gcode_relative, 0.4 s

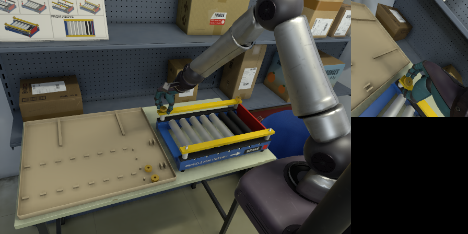R 607 183 125, -1 -1 -100, 94 33 -1, 34, tips 14 22 124, 24 72 125, 6 71 125, -10 40 66, -22 39 60. Base. Camera -156 539 710, 71 -38 -59, -39 -91 13

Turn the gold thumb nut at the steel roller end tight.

G91 G1 X0.8 Y0.3 Z0.6 A-0.1 B-0.2 C40.3 S34.4
